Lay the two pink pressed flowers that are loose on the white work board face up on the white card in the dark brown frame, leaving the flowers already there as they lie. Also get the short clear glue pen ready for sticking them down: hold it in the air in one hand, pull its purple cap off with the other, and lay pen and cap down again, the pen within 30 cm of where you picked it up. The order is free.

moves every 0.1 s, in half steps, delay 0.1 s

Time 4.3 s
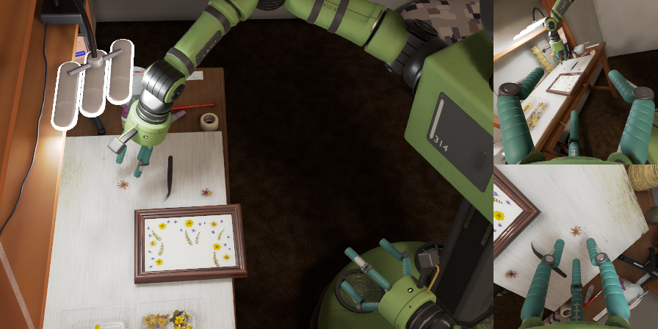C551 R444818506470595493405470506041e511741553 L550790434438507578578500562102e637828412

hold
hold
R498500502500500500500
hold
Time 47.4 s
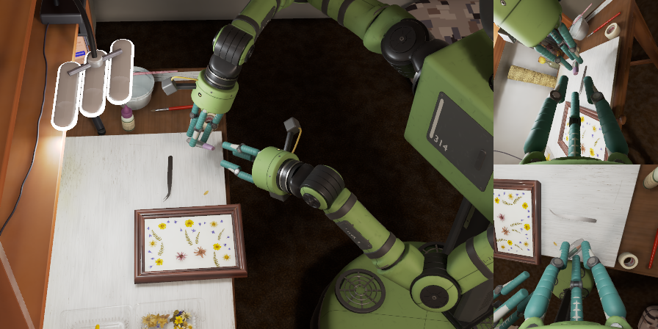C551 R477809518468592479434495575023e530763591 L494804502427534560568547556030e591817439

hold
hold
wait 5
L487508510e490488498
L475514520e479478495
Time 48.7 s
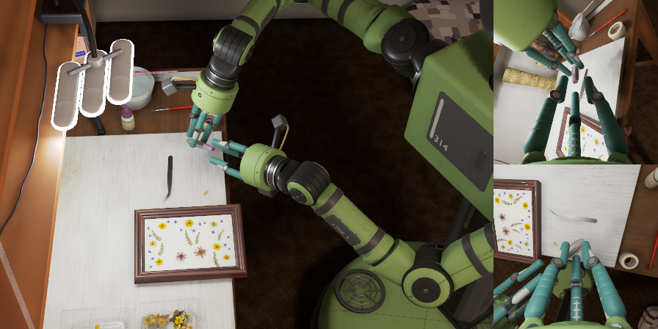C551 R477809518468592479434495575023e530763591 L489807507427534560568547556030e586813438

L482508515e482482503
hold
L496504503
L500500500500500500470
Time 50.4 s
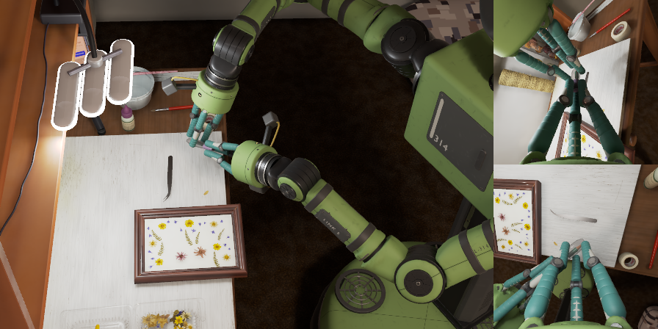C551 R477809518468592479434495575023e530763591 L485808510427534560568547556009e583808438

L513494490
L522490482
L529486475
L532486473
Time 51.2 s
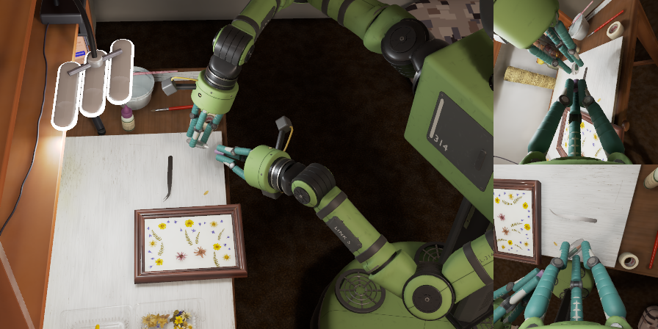C551 R477809518468592479434495575023e530763591 L492805504427534560568547556009e585809430

L491544507488500488500e494504529
R500500502502498500500 L461574532485500482500e472484551
R499506508506494501500 L443594549482500478500e458466565
R498512514512488502500 L443590549485500480500e452454558
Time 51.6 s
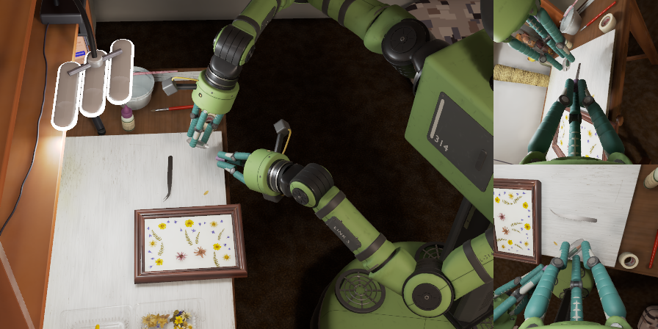C551 R477809518468592479434494575023e530763591 L491812505430542558571545554009e585810432

R497518523521482505500 L457576537487500484500e458454539
R498522529527476506500 L471558523491498491500e469460519
R499524533531472507500 L483544511495498495500e479472507
R499526535533470507500 L491536505e488482502
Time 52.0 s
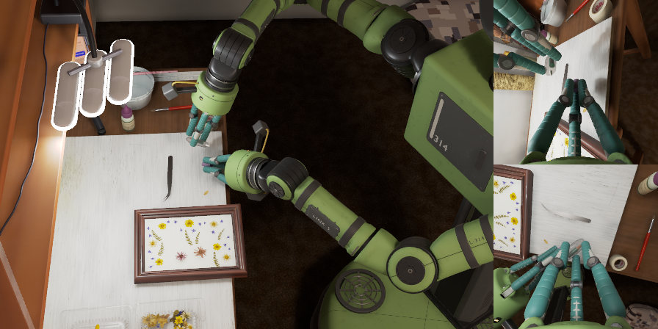C551 R477812521467593486427485567023e530764590 L484824511434552554575543551009e579804439

R499528535533468507500 L496532503500500498500e494490499
R498528537533468507500 L498526502e496494499
R498528537533468507500
R497526535534470509500
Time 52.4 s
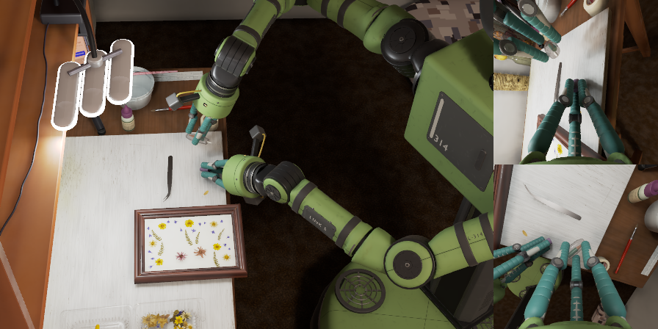C551 R477816527465594497418471550023e530764590 L483829512434553554575542551009e577801440

R497526535531470507500
R499526531530474508500
R498530525523478504500
R499532516517484503500
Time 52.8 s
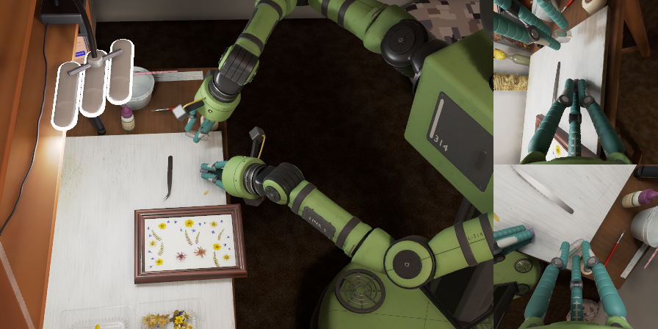C551 R476821532461592507413461530023e530765590 L483829512434553554575542551009e577801439

R500534510510490502500
R499534506
R501534504
R500528502
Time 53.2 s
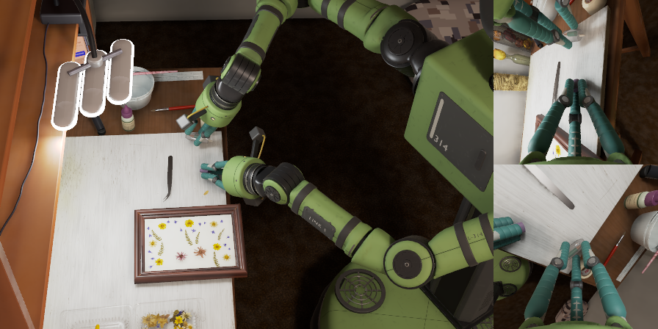C551 R476826534460591510412458523023e530766590 L483829512434553554575542551009e577801439

hold
hold
hold
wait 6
R500500500500500500510 L500500500500500500510
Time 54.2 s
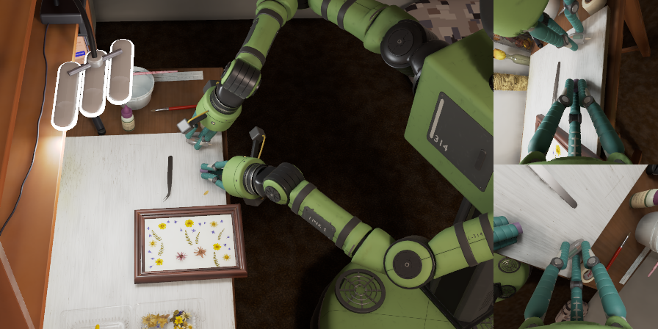C551 R476829534459591510412458523023e530767590 L483829511434553554575542551009e577801439

R500498500 L500498500
hold
R498496500
R500482500
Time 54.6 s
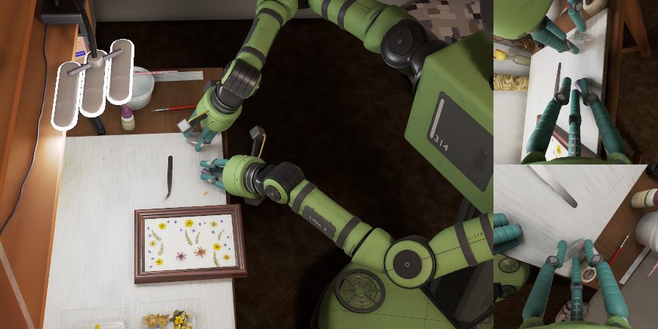C551 R476829534459591510412458523033e530767590 L483829512434552554575542551018e577801439

R504464499 L500498498
R514438496 L505482493
R523418492 L514462486
R533406491 L532432473
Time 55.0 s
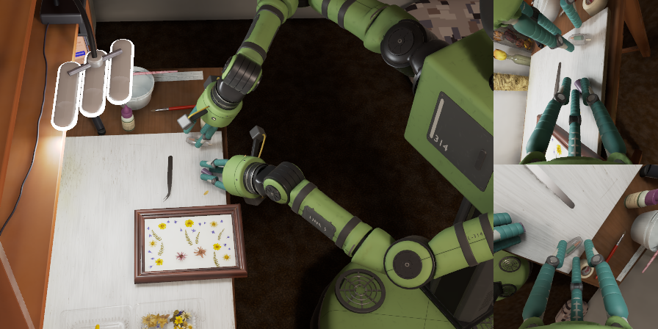C551 R477824534459591510412458523033e530765591 L483829511434553554575542551019e577801439

R539406490 L548412460
R535422490 L561402450
R527442494 L565402447e521508440
R515468496 L558418455e520514462
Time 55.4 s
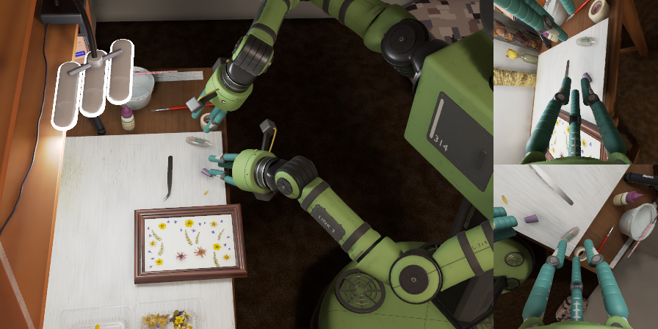C551 R482810532459591510412458523033e531762592 L489817506434553554575542551019e579801431

R508486499 L545438465e520520483
L527464480e514516496
Le506510501
L504494497
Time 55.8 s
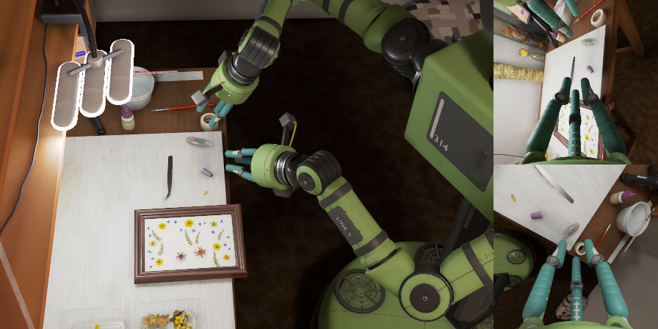C551 R484806532459591510412458523033e531762591 L497806500434553554575542551019e582804426

hold
hold
hold
hold
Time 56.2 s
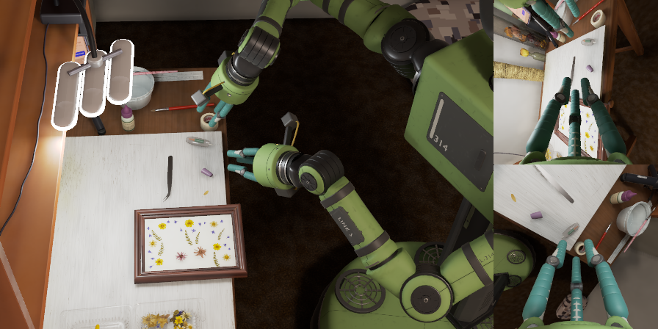C551 R484806532459591510412458523033e531762591 L498805499434553554575542551019e582804426

hold
hold
hold
hold
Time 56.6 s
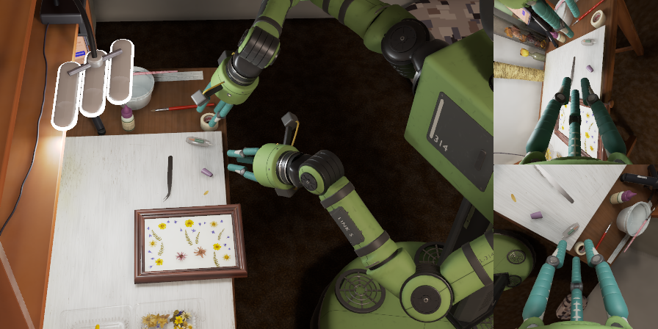C551 R484806532459591510412458523033e531762591 L498805499434553554575542551019e582804426

hold
hold
hold
hold
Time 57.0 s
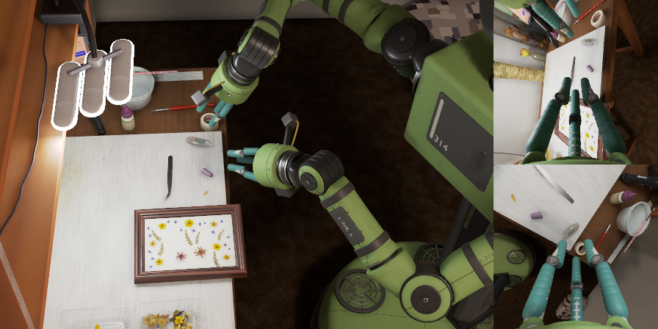C551 R484806532459591510412458523033e531762591 L498805499434553554575542551019e582804426

done
